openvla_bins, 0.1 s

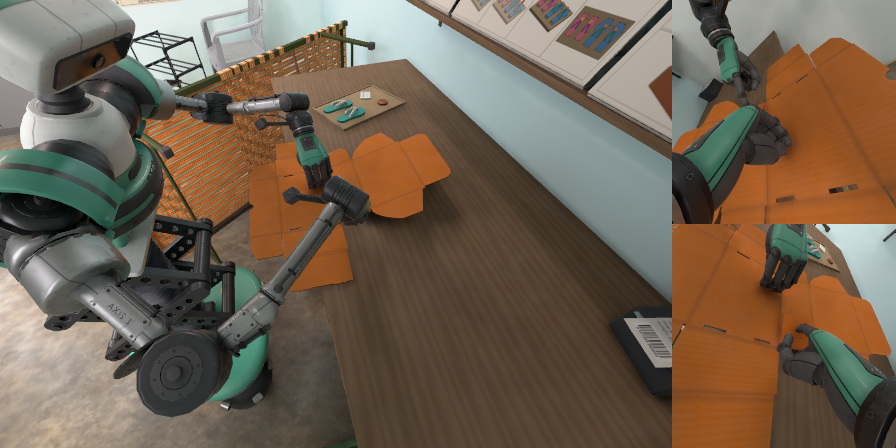R 19 18 712, 0 70 71, 17 -70 69, 0, tips 39 83 86, 17 135 104, 6 40 64, -10 38 58, -22 38 54. L -67 -110 846, 10 72 68, -35 -62 70, 0, tips 13 -57 118, 21 -51 120, 5 -43 119, -13 -55 121, -27 -57 109. Base. Camera 1369, -4 -66 -75

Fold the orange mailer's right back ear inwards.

125 128 126 132 126 131 0 128 128 128 132 130 126 128 128 128 128 128 128 128 128 128 128 128 128 128 128 128 4 128 128 128 129 132 128 128 128 128 128 128 128 128 128 128 128 128 128
